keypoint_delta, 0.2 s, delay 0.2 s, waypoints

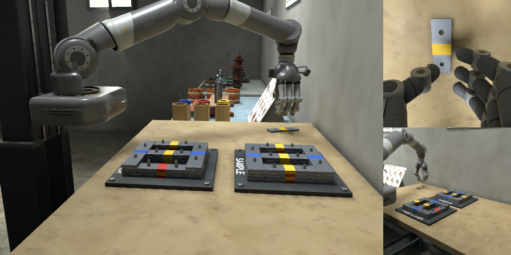R 349 244 1287, -1 100 -1, 18 0 -98, 21, tips 0 -23 176, 30 21 178, 0 21 178, -30 21 178. Base. Camera 334, 0 24 97, 100 1 0

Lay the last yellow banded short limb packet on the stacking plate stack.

R513531511501499505503499496t500500500i500500500m500500500r500500500 B500500500
